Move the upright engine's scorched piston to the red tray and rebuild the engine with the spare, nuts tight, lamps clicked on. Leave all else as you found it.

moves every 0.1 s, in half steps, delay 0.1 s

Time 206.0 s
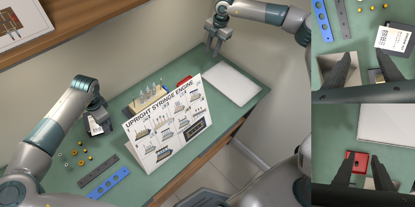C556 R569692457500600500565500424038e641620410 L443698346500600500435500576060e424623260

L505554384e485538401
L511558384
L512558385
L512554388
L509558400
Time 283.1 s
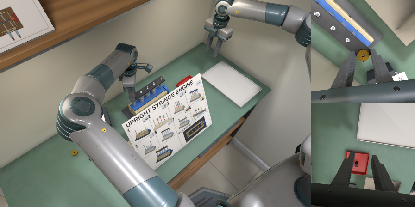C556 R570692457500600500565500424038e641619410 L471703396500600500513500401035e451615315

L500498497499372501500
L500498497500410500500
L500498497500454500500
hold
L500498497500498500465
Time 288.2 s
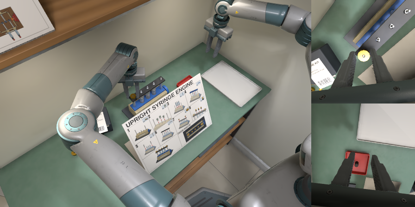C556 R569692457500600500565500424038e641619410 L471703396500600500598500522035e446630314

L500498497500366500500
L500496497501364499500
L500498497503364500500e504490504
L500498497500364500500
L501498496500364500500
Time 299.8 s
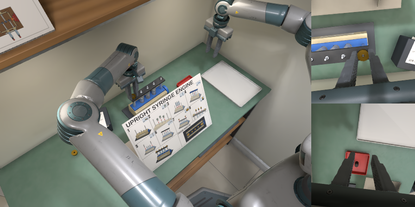C556 R569692457500600500565500424038e641619410 L471703396500600500420500440025e448621315

L500496497499636499500
L500496497499636499500
L499496496500636500500
L499496496500636500500e500516506
L499496496500636500500
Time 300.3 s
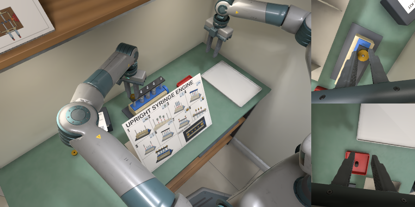C556 R570692457500600500565500424038e641619410 L471703396500600500412500547025e447625314

L499496496500636500500
L497496497500636500500
L497496497500634500500
L497496497500634500500
L497496497500636500500e503510506
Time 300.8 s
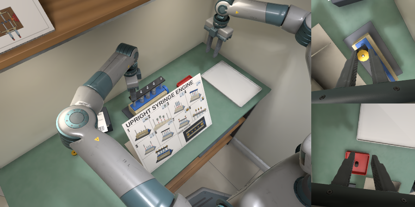C556 R570692457500600500565500424038e641619410 L471703396500600500485500599025e446628314

L497496497500636500500
L497496497500628500500
L499496499500590500500
hold
hold
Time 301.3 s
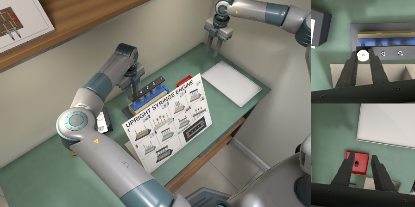C556 R570692457500600500565500424038e641619410 L471704396500600500574500567025e446630314

hold
hold
L499496499500500500519
hold
hold
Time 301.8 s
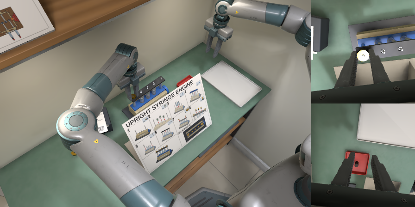C556 R569692457500600500565500424038e641619410 L471703396500600500576500565042e446630314

hold
L501496496
L501482496
L499466496
L496450493500496500500
L490442484500492500500
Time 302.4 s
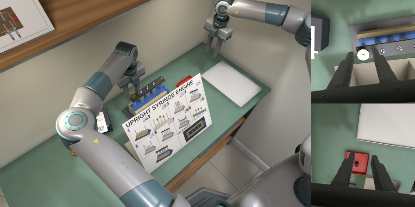C556 R569692457500600500565500424038e641619410 L471700396500600500576500565044e446628314

L480452469500484500500
L466470452500476500500
L452488435500468500500
L443494424500462500500e456492434
L439496417500458500500
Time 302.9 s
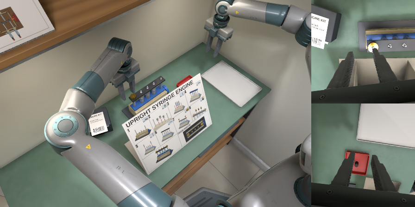C556 R570692457500600500565500424038e641619410 L464693387500600500564500577044e439624303

L437496415500456500500
L437498415499456499500
L437498418499456499500
L437502421499456499500
L436510425500456500500
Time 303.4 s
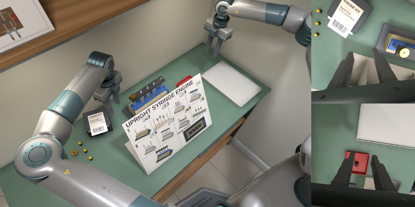C556 R569692457500600500565500424038e641619410 L452692371500600501539499592044e431624288

L436518431499456501500e476510434
L435526438499456501500e480514444
L433534445499456499500e483518449
L432544452499456499500
L432552458500456500500
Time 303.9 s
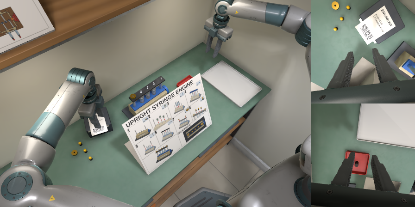C556 R569692457500600500565500424038e641619410 L437697357500600500506500600044e425626272

L431558462500456500500
L431562465501456501500
L431566468500456500500
L431566468499458501500
L429566469499458501500
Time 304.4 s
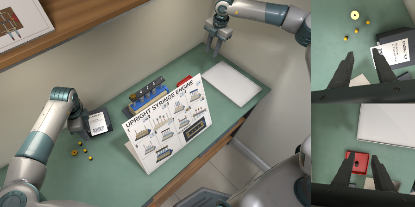C556 R569692457500600500565500424038e641619410 L420712348501600500469500595044e422635263

L429564469500456503500
L431564468501456501500e497526489
L436568471501462501500
L446570475501470501500
L465564485501478501500
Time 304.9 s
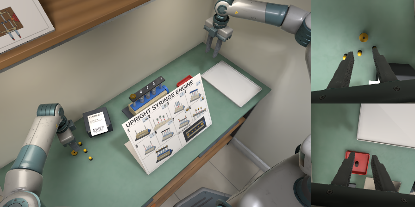C556 R569692457500600500565500424038e641619410 L405727342501600500441500581044e421641260

L482552490501486501500
L494530494
hold
hold
hold
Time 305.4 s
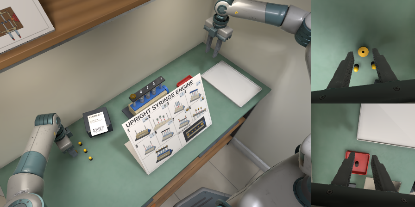C556 R569692457500600500565500424038e641619410 L401735340500600500435500576044e421644260

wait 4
L503498500
L504496501
hold
hold
hold
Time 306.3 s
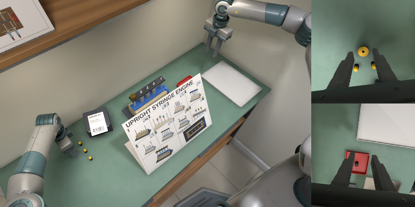C556 R569692457500600500565500424038e641619410 L401735341500600500435500576044e421644260

L503512500
L503526500
L501538499
L501536499
L501526499
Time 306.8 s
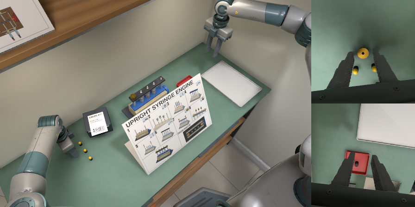C556 R569692457500600500565500424038e641619410 L401741341500600500435500576044e422647261

hold
hold
L504498499500500500460
L504498499500500500460
L501498499500500500460
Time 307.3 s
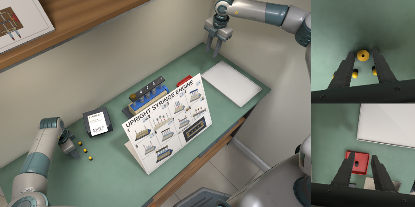C556 R569692457500600500565500424038e641619410 L402743341500600500435500576027e422648262

L501496499499500501490
L501496499500500500490
L503496500500500500490
hold
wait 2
L501498499
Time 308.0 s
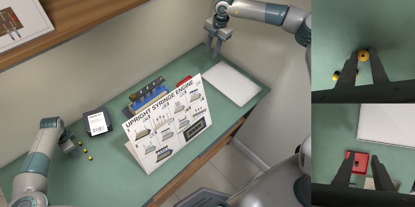C556 R569692457500600500565500424038e641619410 L402743341500600500435500576027e422648262

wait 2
L501480499
L504460499500498500500
L511434503500494500500
L524418507500490500500e501462501
L545412517500482500500
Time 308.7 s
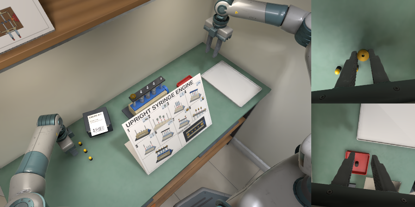C556 R569692457500600500565500424038e641619410 L403734341500600500433500574027e421644260

L565410525500474500500
L581410532499466501500
L588406536500462500500
L592404538499460499500
L593404536499460499500e513450541
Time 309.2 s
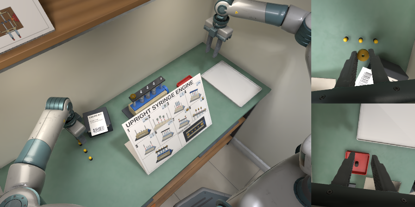C556 R569692457500600500565500424038e641619410 L419714348500600500417499555027e422634263

L594408539499458499500
L596414545500458500500
L598422555500458500500
L601432563500458500500
L601446575500458500500
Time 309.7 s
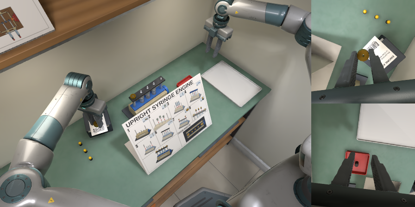C556 R569692457500600500565500424038e641619410 L438698358499600500404500530027e425626272

L599458582500456500500e543466599
L599472587501458499500e550472606
L597482593501458499500e556480609
L595488594501460499500e563486610
L594490596500460500500
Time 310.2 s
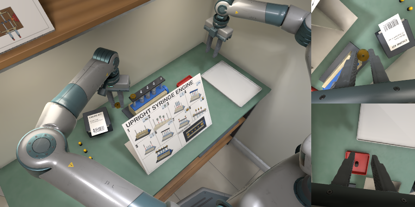C556 R569692457500600500565500424038e641619410 L459690377500600499400500497027e434618293

L595490597501460501500
L595490597501460501500
L595490597503460500500
L594492596503460500500
L592492594503460500500
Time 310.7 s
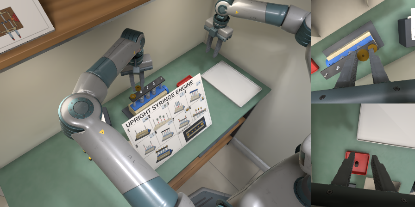C556 R570692457500600500565500424038e641619410 L482689401500600499407500464027e455616320

L592492594501460501500
L592490594501460501500
L588490590501462501500
L571492573503470500500
L550494549503472500500
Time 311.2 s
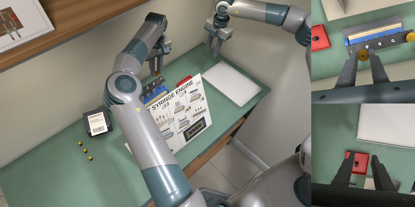C556 R570692457500600500565500424038e641619410 L500687420500600499420499441027e475618336

L526496525503446500500
L509496508501412501500
L500498500501388501500
L500498497501386501500
L501498496501418501500
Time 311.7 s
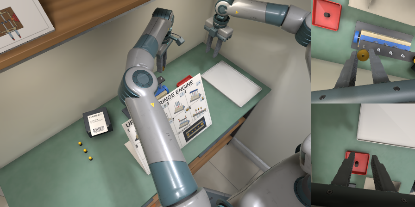C556 R569692457500600500565500424038e641619410 L504687425500600500463500407027e486619342

L501498496500458500500
L499498496
hold
hold
hold
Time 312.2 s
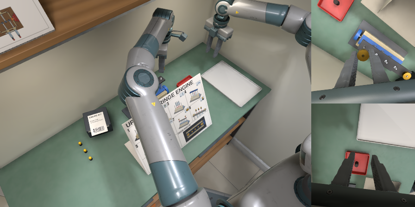C556 R570692457500600500565500424038e641619410 L505687425500600500490500401027e486618341

hold
hold
hold
L497498492
hold
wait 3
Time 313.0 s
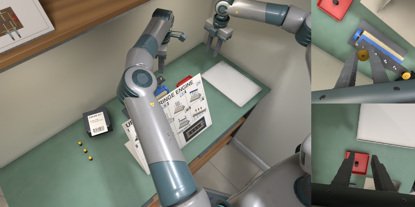C556 R570692457500600500565500424038e641619410 L504687425500600500489500401027e485618341

L499508496
L499522496
L497544494
L497556494e499530507
L500554494
L501540496
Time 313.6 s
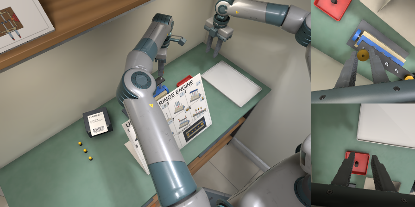C556 R570692457500600500565500424038e641619410 L504694424500600499490499401027e484621341

L501526496
L499516496
L499512496
L499510496
L499508496
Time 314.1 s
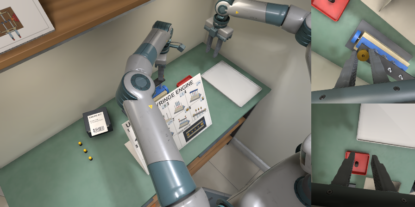C556 R570692457500600500565500424038e641619410 L504701424500600500489500401027e483624342

hold
hold
hold
L500502497
L500508497500506500500
L500508497500542500500
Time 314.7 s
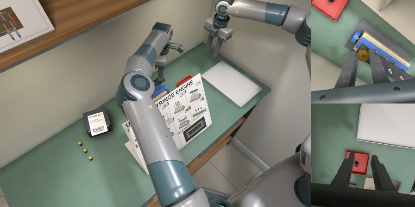C556 R570692457500600500565500424038e641619410 L504702424500600500489500401027e483624342

L499504496500584500500
L499500496501614499500
L499500496501626499500
L499500496500628500500
L499500496500628500500
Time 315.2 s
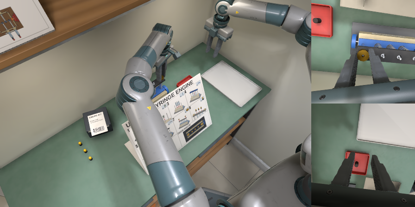C556 R570692457500600500565500424038e641619410 L504703425500600500436500424027e483627342

L499500496500628500500
L499500496500628500500
L497500494500630500500
L497498494500630500500
L497498494500628500500
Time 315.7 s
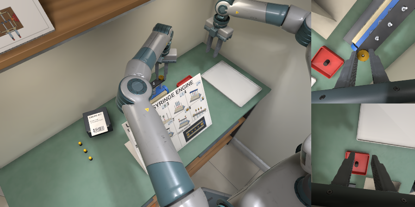C556 R570692457500600500565500424038e641619410 L504703425500600500401500511027e482629342

L497498494500628500500
L497498494500628500500
L497498494500628500500
L497498494500628500500
L496498496499628501500
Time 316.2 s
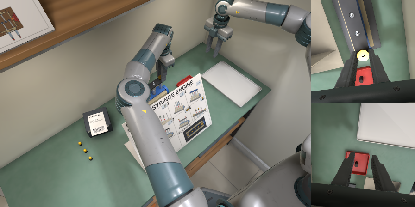C556 R570692457500600500565500424038e641619410 L505703425500600501462500592027e480632342

L496498496499630501500
L496498496499628501500
L496498496500628500500
L496498496499628501500
L496498496499628501500
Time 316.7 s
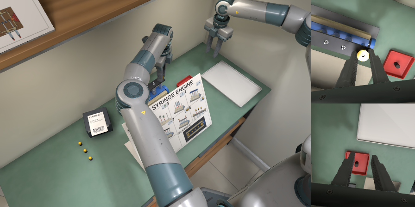C556 R570692457500600500565500424038e641619410 L505703424500600500555499583027e480634342

L496498496499628501500e511504503
L496498496500628500500
L497498497501622501500
L497498497501586501500
hold
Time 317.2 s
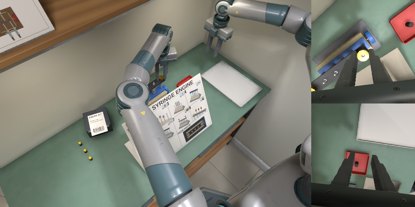C556 R570692457500600500565500424038e641619410 L504703424501600500599499511027e480634342

L497498497
hold
hold
L497498497500500500510
L497498497500500500509
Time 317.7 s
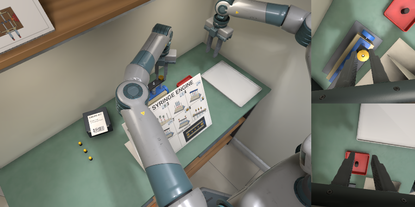C556 R570692457500600500565500424038e641619410 L504703424500600500600500492027e480634342

hold
hold
L501498496501492501500
L500498497501454501500
L500498497500412500500
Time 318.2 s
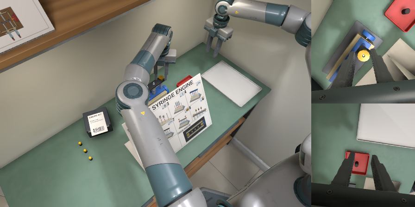C556 R570692457500600500565500424038e641619410 L504703424500600500600500495036e480634342

L499498496500380500500
L499498496500368500500
L500498497500366500500
L500496497500364500500
L501496496500364500500
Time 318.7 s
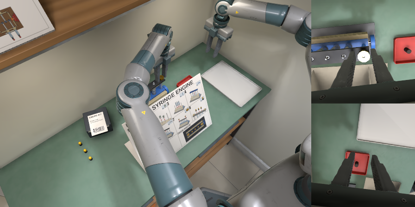C556 R570692457500600500565500424038e641619410 L504703425500600500557500582036e481633342

L500498494500364500500
L500498494500366500500e508492503
L499498496501366501500
L500496497501364501500
L500498497503364500500
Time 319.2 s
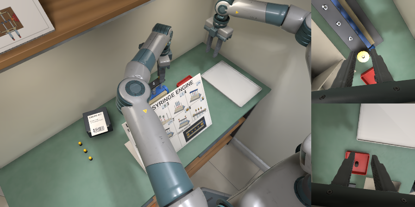C556 R570692457500600500565500424038e641619410 L504703424500600499469500595036e481631342

L500498497501364499500
L499498496501366499500
L500498497500366500500
L500498497500364500500
L500498497500364500500
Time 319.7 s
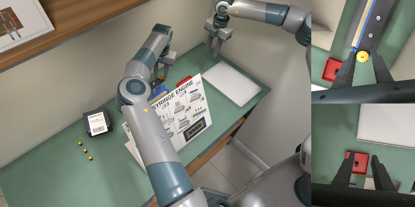C556 R570692457500600500565500424038e641619410 L504703425500600500401500512036e482629342

L499496496500364500500
L499496496501366501500
L500498494501366501500
L500498494500364500500
L500498497500364500500e516492504
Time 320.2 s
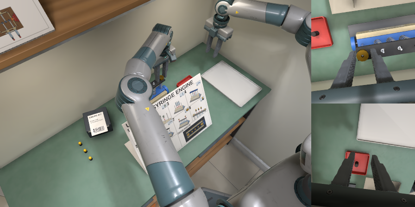C556 R570692457500600500565500424038e641619410 L504703424500600500438500422036e482627342

L500498497500364500500
L500498497500364500500
L499498496500364500500
L499498496500366500500
L499498496500366500500
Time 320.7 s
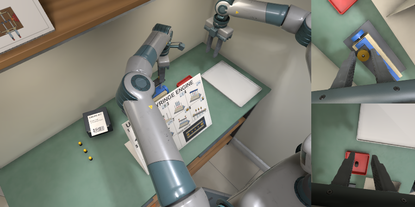C556 R570692457500600500565500424038e641619410 L504703425500600500526500403036e483625342

L499496496500372500500
L500496497500410500500
L501496496500454500500
hold
L500498494500496500465
